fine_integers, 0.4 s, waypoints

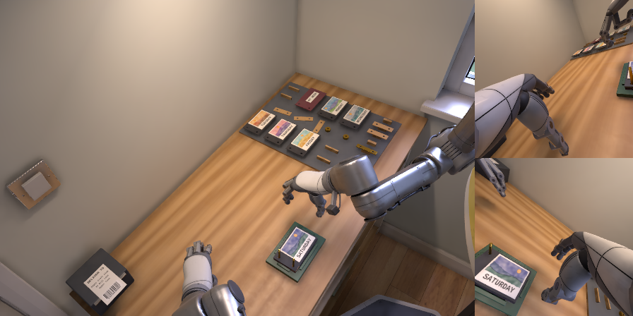R 426 -154 97, 2 0 -100, 95 -32 2, 75, tips 11 5 134, 26 96 135, 7 97 136, -10 44 71. L 610 86 67, 5 -33 -94, -53 79 -31, 104, tips 9 10 133, 25 -112 135, 6 -113 135, -11 -113 131. Base. Camera 342 416 956, 28 -60 -75, -94 -33 -9
42597,-15422,9667,25414,18236,241,7506,1116,524,13390,2588,9642,13541,697,9657,13552,-1041,4367,7066,61030,8626,6668,8641,-29272,5281,10370,876,994,13308,2488,-11244,13485,649,-11260,13531,-1133,-11326,13128,0,0,0

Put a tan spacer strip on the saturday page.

40987,-30323,8557,25408,18187,223,7492,1153,551,13392,2582,9634,13533,692,9650,13553,-1039,4369,7075,61027,8614,6658,8645,-29278,5267,10370,876,994,13308,2488,-11244,13485,649,-11259,13530,-1133,-11326,13128,-5,3,1
